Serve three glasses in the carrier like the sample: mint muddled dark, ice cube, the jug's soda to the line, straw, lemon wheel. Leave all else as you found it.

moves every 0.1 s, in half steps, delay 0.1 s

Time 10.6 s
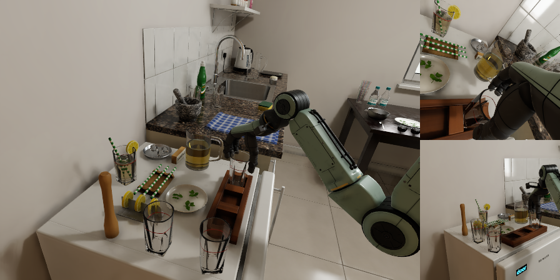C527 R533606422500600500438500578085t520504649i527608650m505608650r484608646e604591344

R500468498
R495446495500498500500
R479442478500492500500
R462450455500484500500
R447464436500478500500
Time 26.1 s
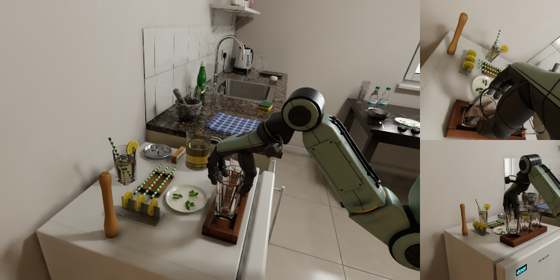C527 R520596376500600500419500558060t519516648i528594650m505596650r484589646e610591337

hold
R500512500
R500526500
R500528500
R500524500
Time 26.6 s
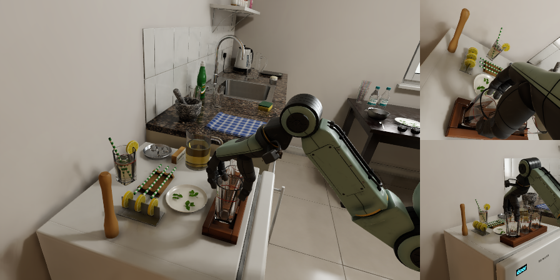C527 R520600376501600500419501558060t519516648i528594650m505596650r484589646e612591336

R500524500
R500522500
R500516500
R500510500
R500504500
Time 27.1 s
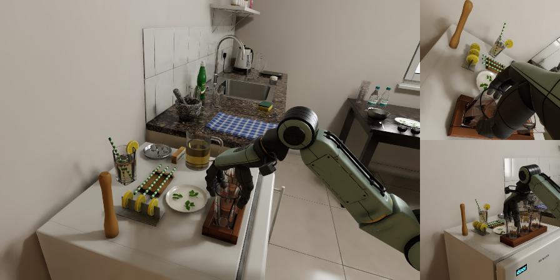C527 R519606376500600500419500558060t519516648i528594650m505596650r484589646e616591335

hold
hold
R500502500t501508500i500496500m500497500
Rt500501500i500500501m500499500
Rt500499500i500501500m500501500r500501500
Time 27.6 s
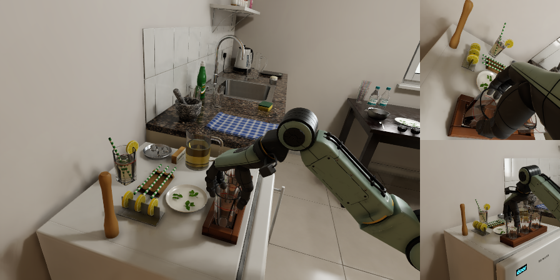C527 R519606376500600500419500558061t519515649i528594650m505596650r484589646e616591334

hold
Rt500499500i500501500m500501500r500502500
Rt500499500i500501500m500501500r500502500
Rt500495500i500505500m500505500r500506500
Rt500493500i500509500m500508500r500512500
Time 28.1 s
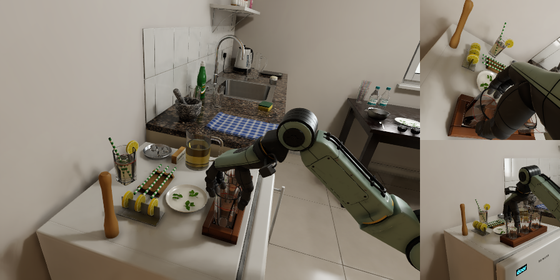C527 R519607376500600500419500558065t519513648i528596650m505598650r484592646e616591334

Rt500491500i499511500m500510500r500516500
Rt500494500m500506500
hold
hold
Rt501500500
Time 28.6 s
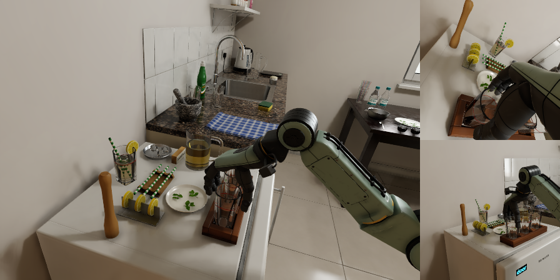C527 R519607376500600500419500558084t519504649i527608650m505608650r484608646e616591334

hold
R500488500
R502464500
R500450500
R498450500
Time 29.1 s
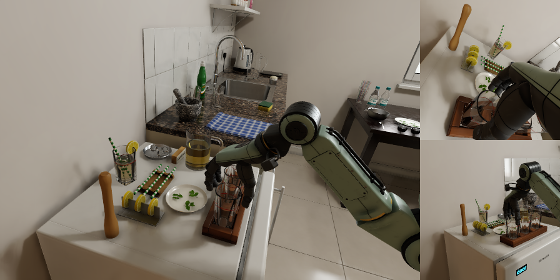C527 R520601376500600500419500558084t520504649i527608650m505608650r484608646e615591335

R500464500
R500484500
hold
hold
Ri500501500m500499500
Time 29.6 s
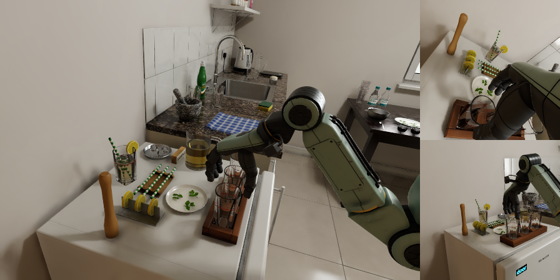C527 R520595376500600500419500558084t520504649i527608650m505608650r484608646e609591337

Rt500496501i498505501m500484496r500492499
Rt500490501i496511500m501459478r500466488
Rt500486500i494513499m502452456r502444461
Rt500487498i495511497m503462451r503451443
Rm502483466r503476450
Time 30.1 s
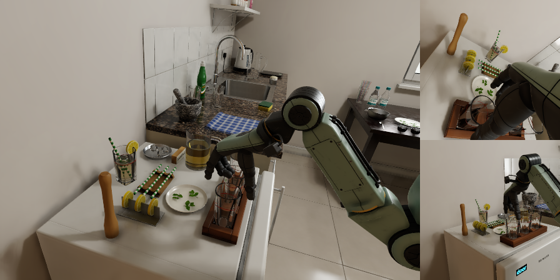C527 R520595376500600500419500558080t520492649i522621650m506562618r484561622e609591337

Rm501495485r501495471
Ri499504499m500499493r500500491
Rm500500494r500499496
R495498503500492502500t500503501i499497500
R484494512500478502500t500507501i500491501
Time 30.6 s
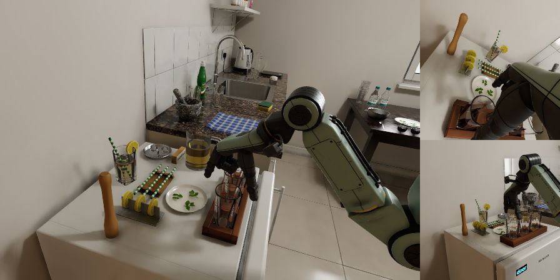C527 R519595376500600500418500557082t520487647i520624649m508552591r487548581e609591337

R475492518498470502500t500510501i500488501r500500499
R472492521498468502500t500511500i500489500
R474492520500466502500t500510500i500490500
R476492520500466502500t500511500i500490498
R476496520500466502500t500511500i500489493
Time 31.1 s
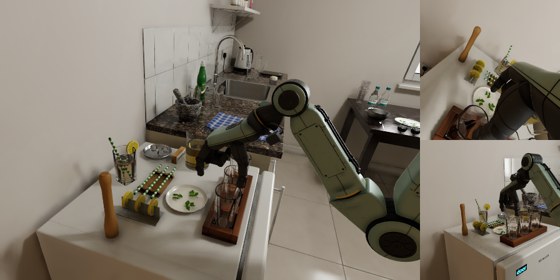C527 R513593381498600500405498531059t520501649i520606650m508552589r487548580e602591342

R474500520501466504500t500510496i501489487
R474506520499468504500t500511489i502490484
R474510520498468502500t501510484i502491487
R474516520500466502500t502508485i501497493
R474524520500466502500t502505490i501497498
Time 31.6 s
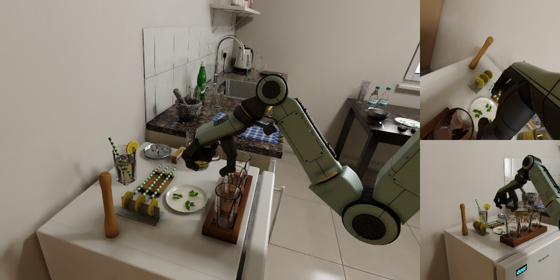C527 R505595386496600499400496499032t521519636i522588631m508552589r487548580e594589349

R476532520500468502500t501505495i500498500
R476536520501468504500
R477540517499470504500t500503499
R481542514498474502500t500500501
R485544514500478502500t500500501i501497499m500500499r500500499
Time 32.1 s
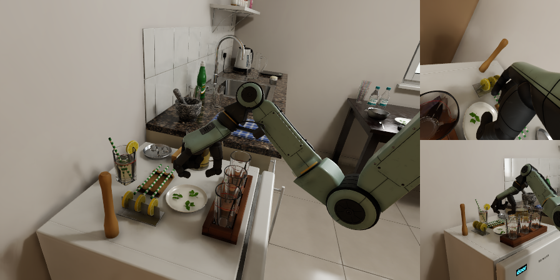C527 R498605391495600497405494468025t522525629i522586631m508552589r487548580e587587356

R486546511502482502500t500501500i500500499m500501500r500501500
R488548509500486502500r500500501
R490548508500488502500m500500501r500500501
R490548508500488500500i500501501
R489548506500486500500
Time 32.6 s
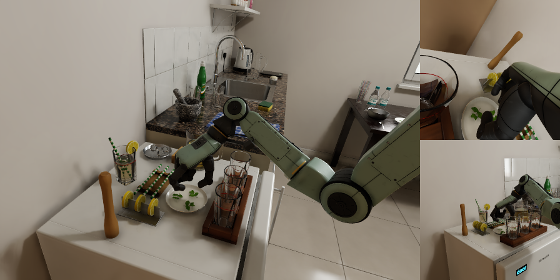C527 R495618394494600496412493454024t522526629i522586630m508553590r487548580e585585360

R491546506500486502500
R492544508500488502500
R493532506500492502500
R498514502
R500502500
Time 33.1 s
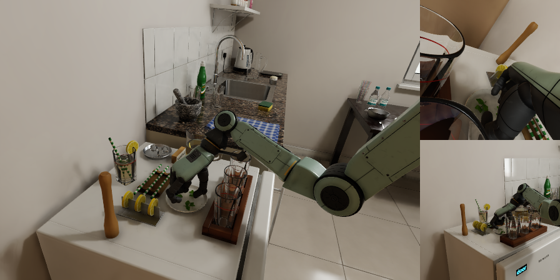C527 R492629396494600495417492445024t522526629i522586631m508552590r487548580e582584363

hold
hold
R504512491500496500500
R509522484498494502500
R508522488
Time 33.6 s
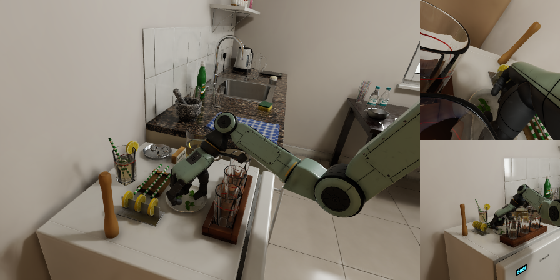C527 R493630395493600495418492443024t522526629i522586631m508552590r487548580e582584362

R505514497
R502506500
hold
hold
R500502500t500502500i500498500
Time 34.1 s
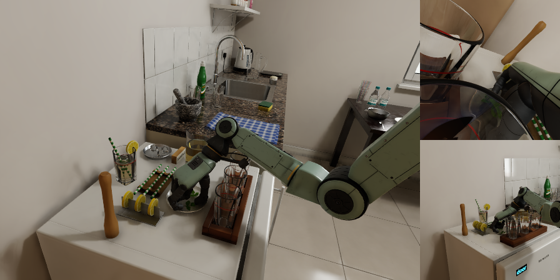C527 R494633394493600495419491443024t522527629i522586631m508552590r487548580e583585361

Rt500505500i500495500
R500504500
R500504500498500502500i500495500
Ri500495500
Rt500501500
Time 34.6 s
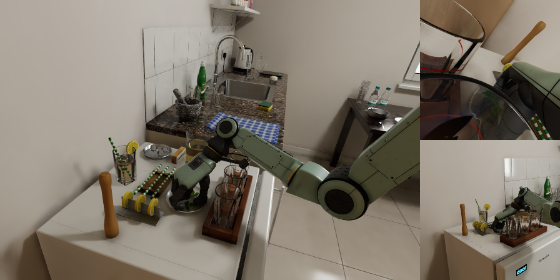C527 R494633394492599494419490443016t522531628i523581631m508552590r487548580e584585361

Rt500502500i500497500
Rt500499500i500499499r500500499
Ri500498499m500500497r500500497
R500502500500502500500t501501500i501497499m500500496r500500496
R500502502501514496500
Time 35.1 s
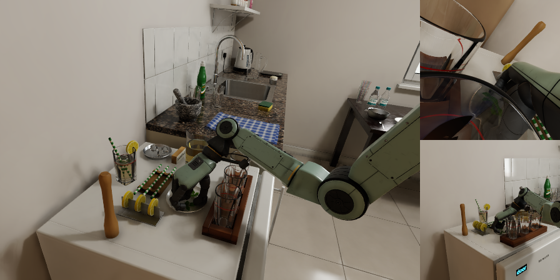C527 R494633394492599494419490443015t522531628i523578630m508552588r487548578e584585361

R501502504503528493500m500500497r500501497
R501502504505534493500
R503502503504536491500
R503504505502538491500
R501504506502536491500
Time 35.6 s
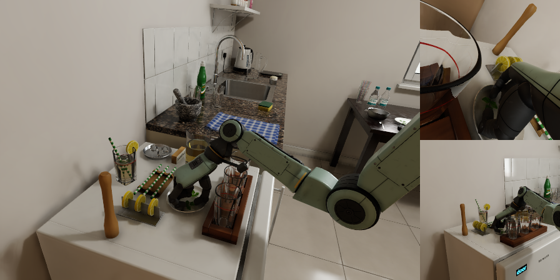C527 R494633395498600498406497467013t522532628i524577630m508552585r487549575e587587356

R501504504505534493500
R503504503505530493500
R502504502501518496500
hold
hold
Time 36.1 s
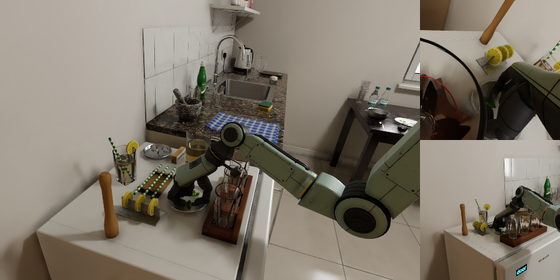C527 R495633396503600500400503490013t522532629i524576629m508552584r487549575e590588352

R500502502m500500499
R500498502
R502492500m500500501
R500488500498498498500t500499500i500501500m500500501
R498490502491486496500t500496500i499506500m500500503r500499502
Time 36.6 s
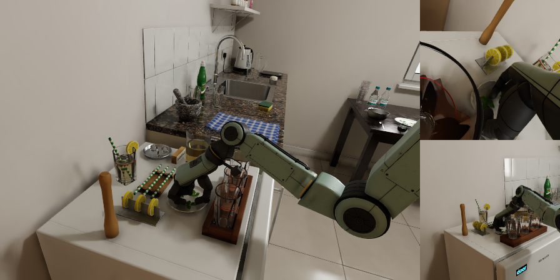C527 R495632396503600500401503490012t523532628i524576630m508552584r487549575e590588352

R497494507483476496500t500494500i499508500m500500503r500499503
R496496509476470495500t500497500m500500504r500499504
R496496509474466493500i499504500
R495496507474466491500r500500502
R495496505474468493500m500500501
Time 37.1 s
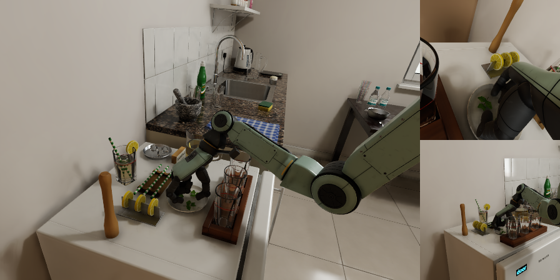C527 R495631397510598483407504464021t523528628i523584630m508552589r487548579e580583363

R495496505476470495500
R497498505482476494500
R498498502489486496500
hold
hold
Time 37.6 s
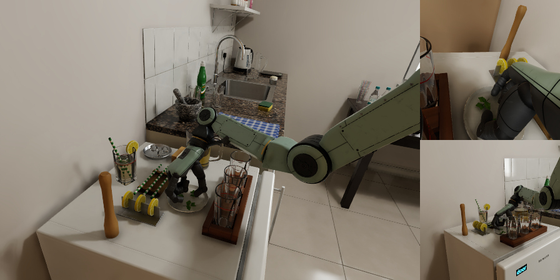C527 R494630398520593470417500445021t523528628i522585630m508552589r487548579e568573377

R501498496511498512500t500498500i500501500
R501496494518498525500
R502496489521498530500
R502494489523496530500
R502496491520496526500
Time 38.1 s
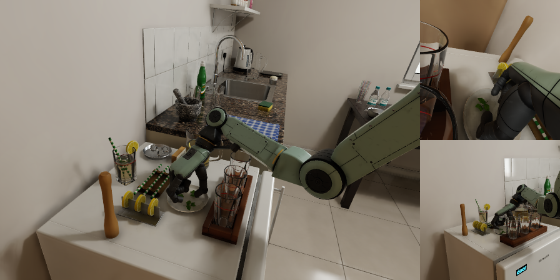C527 R494629397503599483418493443023t523526628i522586630m508552589r487548579e575579370

R501498494515498523500
R501500496509498512500
hold
hold
hold
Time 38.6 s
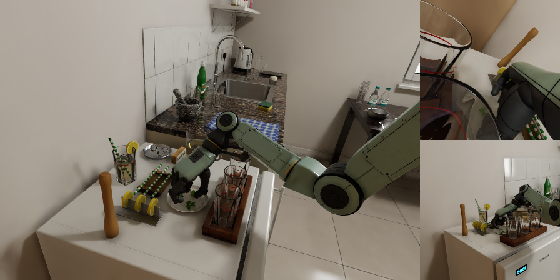C527 R493628396490599493421488440024t523526628i522586630m508552589r487548579e582584363

R486492519i500501500
R473484537
R472482539
R478486529
R487490517
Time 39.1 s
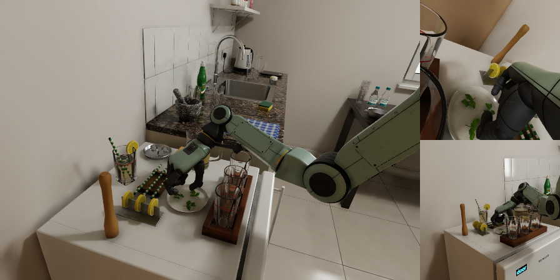C527 R488626403490599492421488440024t523526628i522587630m508552589r487548579e577580369

R497496505500500502500
hold
hold
R513508483
R525516466i500499500
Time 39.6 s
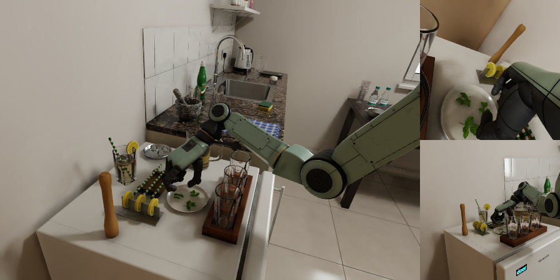C527 R488625404490599492421487440024t523526628i522587630m508552589r487548579e575579371

R528518461502500498500
R522514469
R513508483
hold
hold
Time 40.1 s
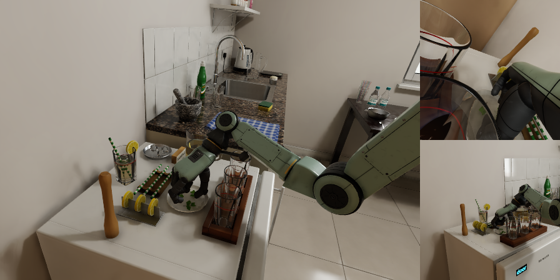C527 R493629396491599493421488440024t523526628i522586630m508552589r487548579e582583364

hold
R485492518i500501500
R473484535
R472482539
R478486531
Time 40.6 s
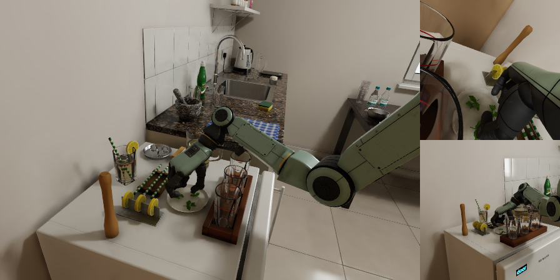C527 R489626401491599493421488440024t523526628i522586630m508552589r487548579e578581367

R487490517
hold
hold
hold
R515508482503520495500
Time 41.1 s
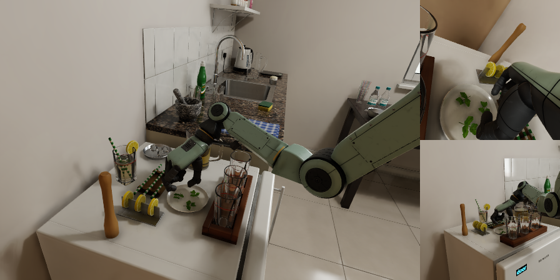C527 R487625404491599493421488440024t523526628i522587630m508552589r487548579e575579371

R530516467506538490500i500499500
R534514460506540490500
R530510467506534490500
R518508482503520493500
hold
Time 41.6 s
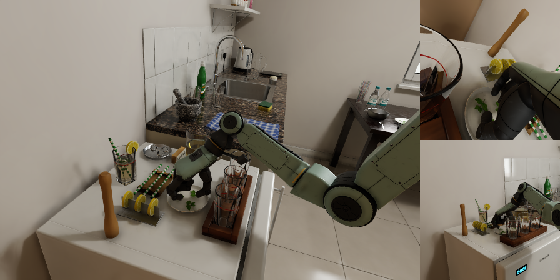C527 R495628396498600499406498466024t523526628i522586630m508552590r487548579e586586358

R498502500500500500500
R500500500
R502500498500498500500
R501506494499486504500
R500514492495474507500
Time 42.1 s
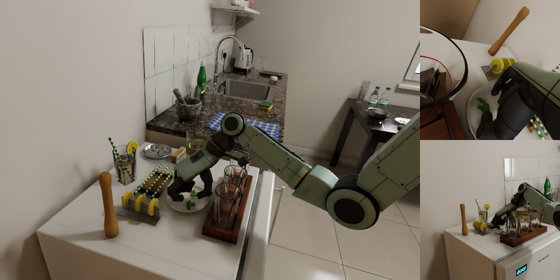C527 R495628396497600499406497465024t523526628i522586630m508552590r487548579e587587357

R500516492495472507500
R500514492495476507500
R501512494497484505500
R500510498
R500506500
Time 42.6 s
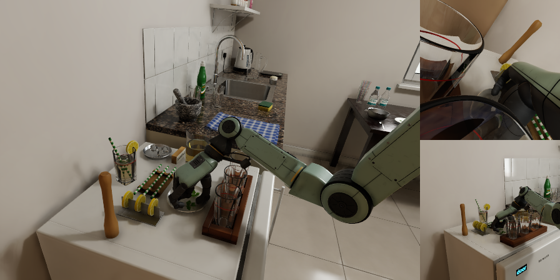C527 R495632394492600495416491447023t523526628i522586630m508552590r487548579e585586360

hold
hold
hold
Rt500502500i500499500
R500502500t500505500i501496500
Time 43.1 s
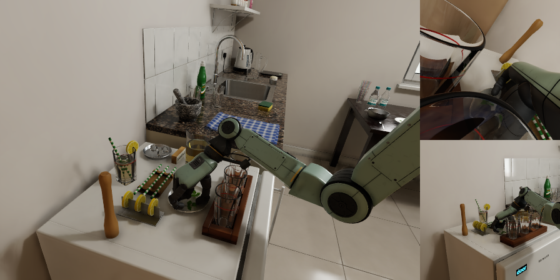C527 R495633394492600495416491447023t523526628i522586630m508552590r487548579e585585360

hold
Ri500496500
R500500500t500502500i500496500
Ri500496500
Rt499502500
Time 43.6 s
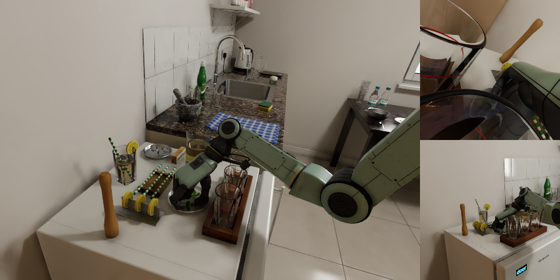C527 R495633394492600495416491447015t523532629i523580630m508552589r487548579e585585360

Rt499503500
Rt500499500
Rt501500500i500499500m500500498r500500498
Rm500500497r500500497
Ri500498500m500500496r500500497
